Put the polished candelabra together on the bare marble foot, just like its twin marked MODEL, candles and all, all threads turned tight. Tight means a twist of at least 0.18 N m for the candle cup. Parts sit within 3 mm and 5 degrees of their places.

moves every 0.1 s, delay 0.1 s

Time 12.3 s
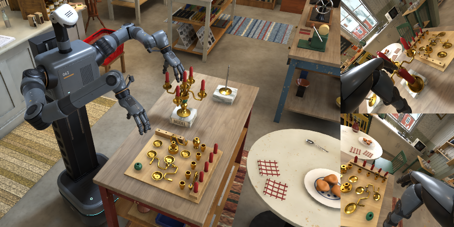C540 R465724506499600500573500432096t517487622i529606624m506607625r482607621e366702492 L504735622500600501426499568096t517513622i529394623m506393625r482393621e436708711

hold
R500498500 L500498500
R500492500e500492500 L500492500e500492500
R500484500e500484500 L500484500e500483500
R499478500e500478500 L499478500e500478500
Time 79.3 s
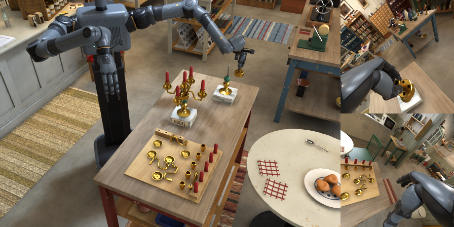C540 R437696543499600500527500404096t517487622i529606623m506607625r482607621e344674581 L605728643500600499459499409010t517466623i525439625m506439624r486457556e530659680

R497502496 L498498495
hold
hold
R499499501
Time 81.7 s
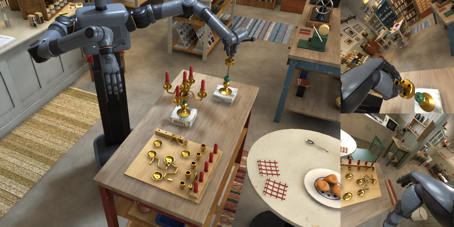C540 R439697543499600500529500404096t517487622i529606623m506607625r482607621e346674580 L593722661498600506517506402010t518466623i525439624m506440624r486457556e530658689

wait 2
L500500501499501500500
L500502501498502501500
L499504501498501501500
L499506500t502479492m500510496
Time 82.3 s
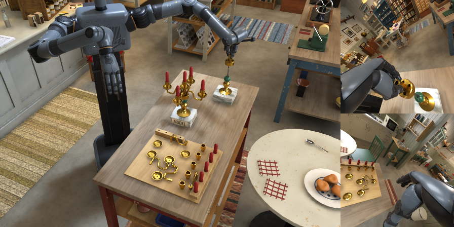C540 R439697543499600500529500404096t517487622i529606623m506607625r482607621e346674580 L593722661497600505516505401010t518466623i525439624m506440624r486457556e530658690

L499507500
L499507500
L500506500
L500506500
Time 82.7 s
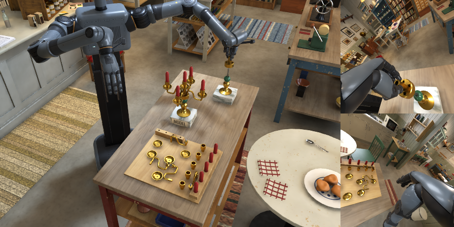C540 R439697543499600500529500404096t517487622i529606623m506607625r482607621e346674580 L593726661497600504516504401010t517466623i525439624m506440624r486457556e530658690

L499506500
L499506500
L499507500
L499507500
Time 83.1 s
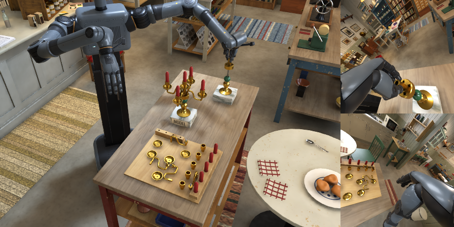C540 R439697543499600500529500404096t517487622i529606623m506607625r482607621e346674580 L593729661497600504516504401010t517466623i525439624m506440624r486457556e530659689

L499509500
L500513500
L502518500
L503524500
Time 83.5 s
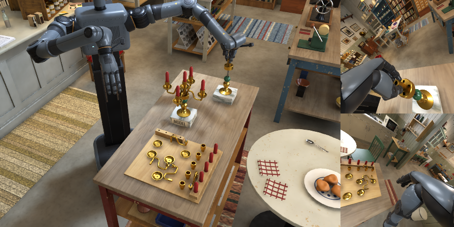C540 R437697543499600500529500404096t517487622i529606623m506607625r482607621e346674580 L592731661498600504516504401010t516466623i525440624m506440624r486457556e530660688

L502528500
L501530499
L499530501t505477491i499510497m500511495e501505490
L500533501e501506490
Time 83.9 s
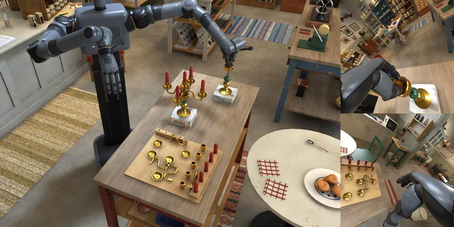C540 R437697543500600500529500404096t517487622i529606623m506607625r482607621e346674580 L593736660499600504516504401010t515467623i525441623m506440624r486457556e531662686

L508505500500500501500
hold
hold
hold
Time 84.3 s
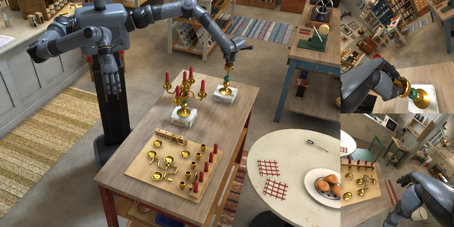C540 R438697543499600500529500404096t517487622i529606623m506607625r482607621e346675580 L594736661499600503516503401010t515466622i525440624m506438624r486457556e531661686

hold
hold
R501501500 L502492499
L502485499
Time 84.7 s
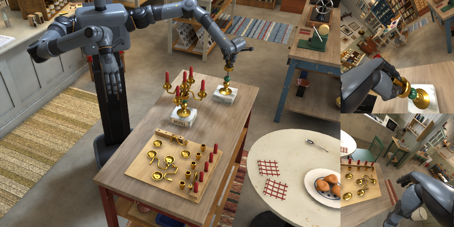C540 R438697543499600500529500404096t517487622i529606623m506607625r482607621e346674580 L594737661499600503516503401010t514465622i525440624m506438625r486457556e531661686

R500500500 L501478500
L500476500
L500481499
L500488499
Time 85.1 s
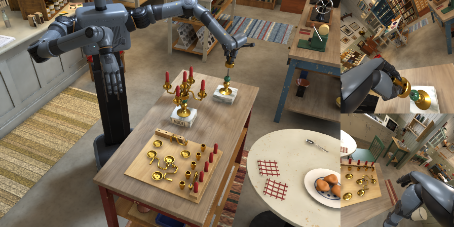C540 R438697543499600500529500404096t517487622i529606623m506607625r482607621e346674580 L594730661499600503516503401010t515465622i525439624m506438625r486457556e530659688

L500494500
L500497501
hold
hold
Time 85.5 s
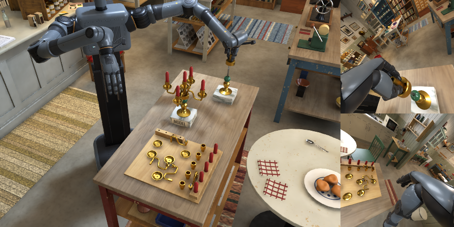C540 R439697543499600500529500404096t517487622i529606623m506607625r482607621e346674580 L595727661499600503516503401010t516466622i525439624m506439624r486457556e530659689

hold
hold
L498500500501505499500
L496500500502510499500t503478492i499512496
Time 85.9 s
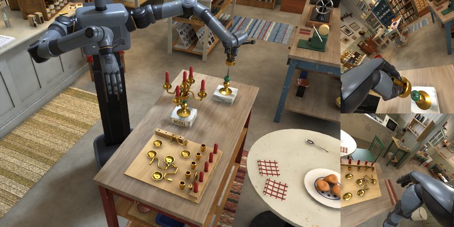C540 R439697543499600500529500404096t517487622i529606623m506607625r482607621e346674580 L594727661499600503515503401010t516466622i525439624m506439624r486457556e530659689

L495500500501511499500
L495501500501510498500
L497503500501506499500
L499506500
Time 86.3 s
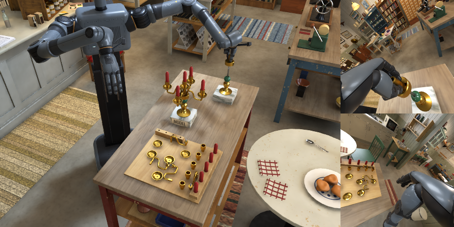C540 R438697543499600500529500404096t517487622i529606623m506607625r482607621e346674580 L593728661502600506500506400010t516465623i525439624m506439625r486457556e529658693

L500508500
L500508500
L499506500
L499506500t502478491i499513495
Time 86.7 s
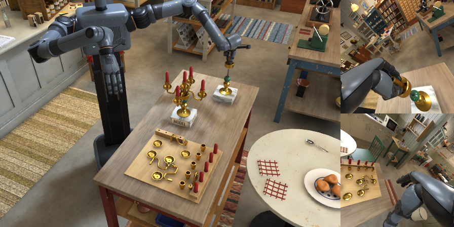C540 R439697543499600500529500404096t517487622i529606623m506607625r482607621e346674580 L593732661502600506499506400010t516465623i525439624m506439625r486457556e530658693

L499506500
L499506500
L499506500
L499507500
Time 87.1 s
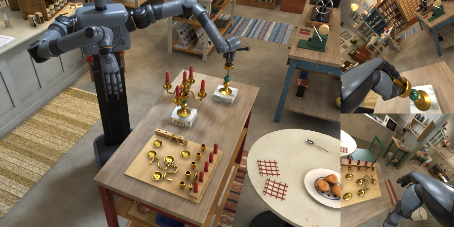C540 R439697543499600500529500404096t517487622i529606623m506607625r482607621e346674580 L593735661502600506499506400010t515465623i525439624m506439625r486457556e530659692

L499508500
L499508500
L499510501
L500513500
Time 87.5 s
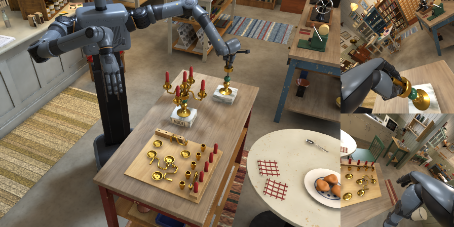C540 R439697543499600500529500404096t517487622i529606623m506607625r482607621e346674580 L593739660502600506499506400010t515465623i525439624m506439625r486457556e530660690

L499518500
L499520500
L499517500
L499512500
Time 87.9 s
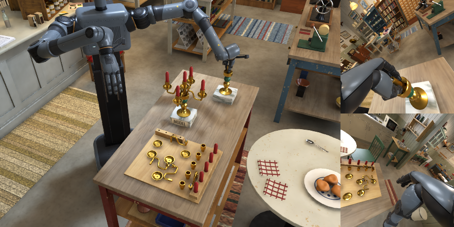C540 R439697543499600500529500404096t517487622i529606623m506607625r482607621e346674580 L593748660502600506499506400010t515465623i525439624m506439625r486457556e531662687

L499505501
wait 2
L499501500
L499502500t502484494i499509497m500509496
L499501500t501494499i500503499m500503499
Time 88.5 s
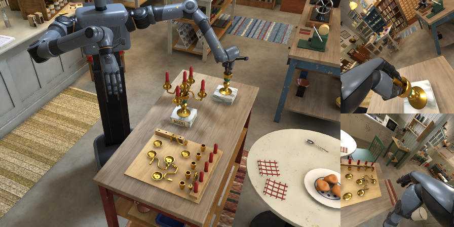C540 R438697543499600500529500404096t517487622i529606623m506607625r482607621e346674580 L593750660502600506500506400010t515466622i525439624m506439625r486457556e531664686

L499500500t500501500i500499500m500499500
Lt500501500i500499500
L500500500t500502500i500498500m500498500
L500499500t500502500i500498500m500498500
L499497500t500506500i501495500m500494500r500501502
L499491500t501513500i501488500m500488499r500501505
L500484500i501488500r500501505
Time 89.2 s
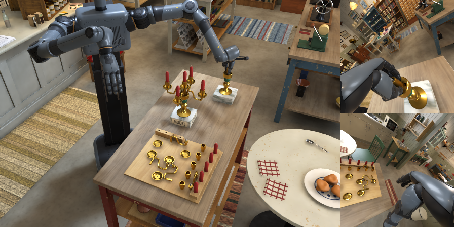C540 R438697543499600500529500404096t517487622i529606623m506607625r482607621e346674580 L593749660502600506499506400018t515469623i525435625m506435625r486457556e531663687

L500474501t501508501i501493500m500494500r500501505
L500466499500501500500r500501505
L505466492499507500500r500501505
L510472484497512501500
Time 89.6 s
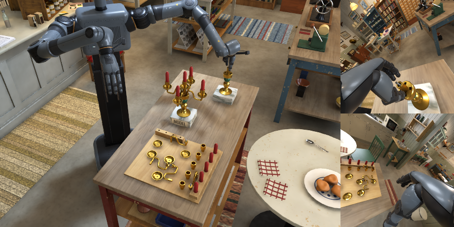C540 R438697543499600500529500404096t517487622i529606623m506607625r482607621e346674580 L593739660502600506499506400040t516481624i526424625m506425625r487459563e530660691

L514486478497514501500e500495490
L516499474497513501500e502500482
L515505477498510501500
L511507484499506500500
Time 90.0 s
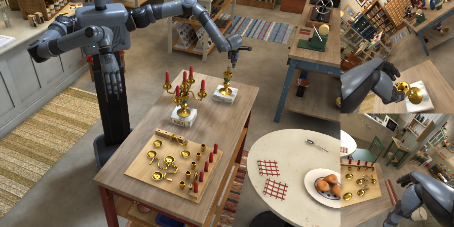C540 R438697543499600500529500404096t517487622i529606623m506607625r482607621e346674580 L598731651501600501480501402040t516481624i526425625m506425625r487459566e530659687

L505504491
L501501498500501500500
hold
hold
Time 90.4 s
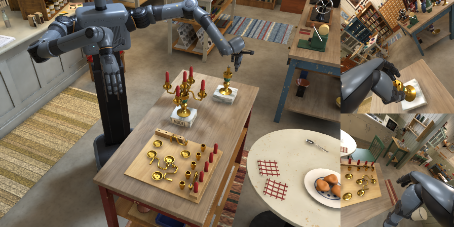C540 R438697543499600500529500404096t517487622i529606623m506607625r482607621e346674580 L601733647500600500474500403040t516481624i526425625m506425625r487459566e531661683

B500500499
B503500493
B507500480
L499500498 B512500465
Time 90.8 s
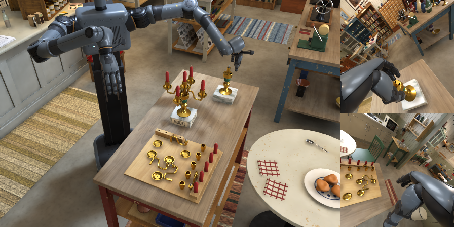C540 R438697543499600500529500404096t517487622i529606623m506607625r482607621e346674580 L601733646500600500474500404040t516481624i526425625m506425625r487459566e531661682

R497501497 L498500495 B517499451
B521499440
R497502496 B523498433
R498501498 L498499498 B525498428
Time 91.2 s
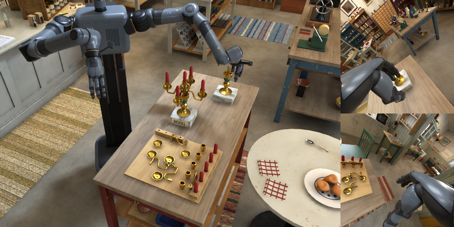C540 R419696533499600500515500401096t517487622i529606623m506607625r482607621e333674582 L595734612500600500461500408040t516481624i526425625m506425625r487459566e530661657

L499499500 B527498426
B527498427
B525498430
B523498435
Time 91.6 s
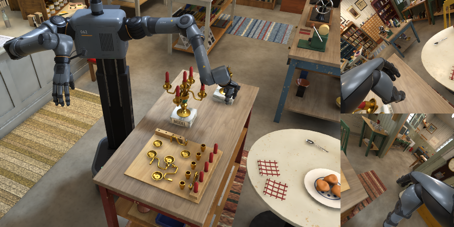C540 R386697521499600500493500400096t517487622i529606623m506607625r482607621e313674588 L575733559500600500442500419040t516481624i526425625m506425625r487459566e522661618

B520499444
L500499503 B517499455
L502499504499500500500 B512499468
R503498502 L503500503 B507499480
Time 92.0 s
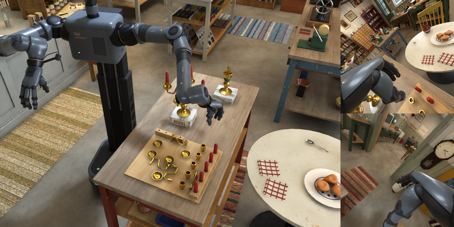C540 R358697517500600501476501403096t517487622i529606623m506607625r482607621e298674597 L550733522501600500428501430040t516481624i526425625m506425625r487459566e509661589

R504499502 L503500503
L503500503
hold
hold
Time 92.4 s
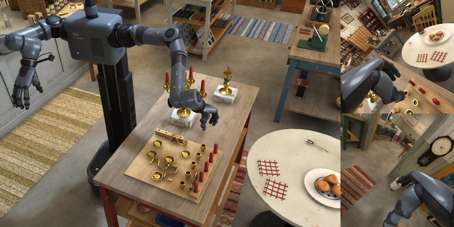C540 R353697517500600501472501404096t517487622i529606623m506607625r482607621e296674598 L546733515501600500426500433040t516481624i526425625m506425625r487459566e506661584

R499500499
hold
hold
L501500501
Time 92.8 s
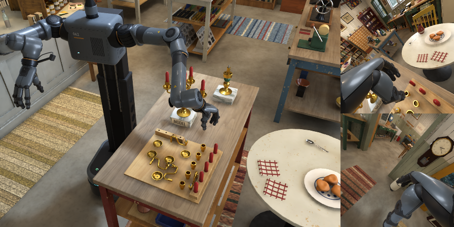C540 R353697517499600501473500404096t517487622i529606623m506607625r482607621e296674598 L546733516500600499426500433040t516481624i526425625m506425625r487459566e507661584

hold
hold
Lt502500500i500499500 B500500500
Lt522490500i501485500m500493502r500501503
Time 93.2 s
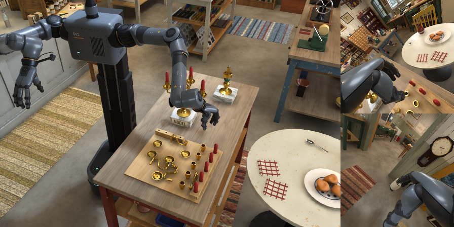C540 R353697517499600501473500404096t517487622i529606623m506607625r482607621e296674598 L546734516500600499426500433040t516481624i526425625m506425625r487459566e507661584

Lt545469490i503465494m500471502r500498523
Lt551448474i505448483m500450496r498465550
Lt531436458i505453478m500436479r493413539
Lt502443459i504467478m500451476r491403511
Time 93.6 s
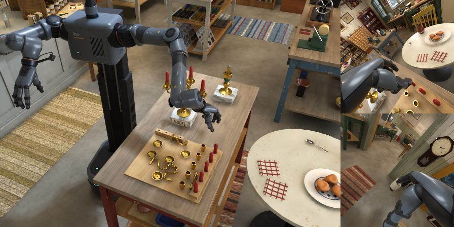C540 R353697517499600501472500404096t517487622i529606623m506607625r482607621e296674598 L546734516500600499426500433045t560456616i529392620m506398628r487457591e507661584

Lt484462473
Lt491487491i500498498m500496496r497475485
Lt495501503i498514513m500515511
Lt495517511i495545527m500558520r503529515
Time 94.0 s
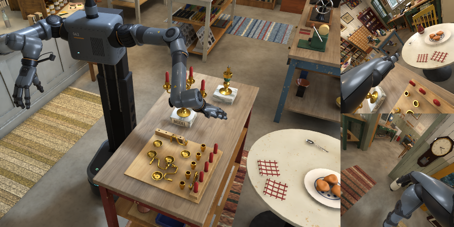C540 R353697517499600501473500404096t517487622i529606623m506607625r482607621e296674598 L546733516500600499426500433028t562399576i533360599m506350605r479361604e507661584

Lt485530512i492576524m500593494r507577508
Lt473541505i493575511m500586460r508594471
Lt469540497i495551499r505568451
Lt476529493i498520496
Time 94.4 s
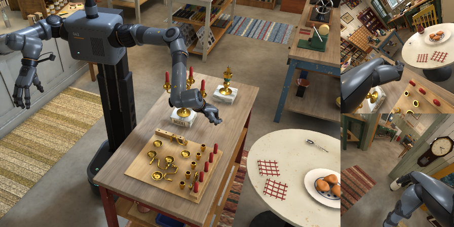C540 R353697517499600501473500404096t517487622i529606623m506607625r482607621e296674598 L546734516500600499426500433000t549426588i526429629m506443606r486435612e507661584

Li500505499
Lt490505494i500499500m500500495r500500494
L498501500t491503495m500500496r500499496
L493507498i500501500
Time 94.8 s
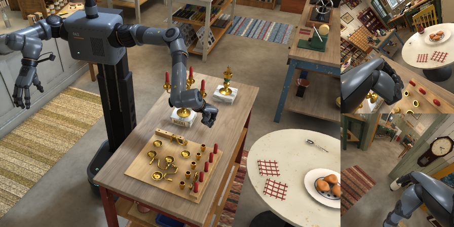C540 R353697517499600501473500404096t517487622i529606623m506607625r482607621e296674598 L546733516500600499426500433000t527455583i524451624m506456578r487461570e507661584

L487514495501502499500t498501499i500502500
L479521492503504497500i500501500
L471529490504506495500i500501500
L464537487505508494500
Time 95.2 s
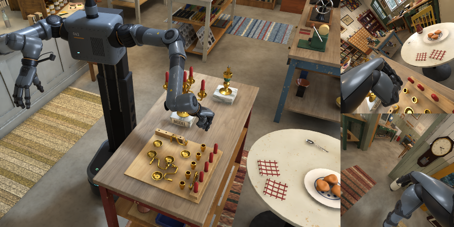C540 R353697517499600501473500404096t517487622i529606623m506607625r482607621e296674598 L541739514503600501424503435000t524456581i523453624m506456575r487460567e505662582

L460541486505510493500
L458543485505511492500
L459544486505511491500e472525471
L461543487505510491500e467527472
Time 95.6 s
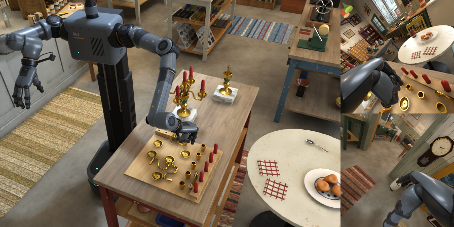C540 R353697517499600501472500404096t517487622i529606623m506607625r482607621e296674598 L524756508514599508417516447000t523456581i523453624m506456575r487460567e497671571

L465541488504510492500
L470538490503509493500
L477534493502507494500
L483528495502505496500
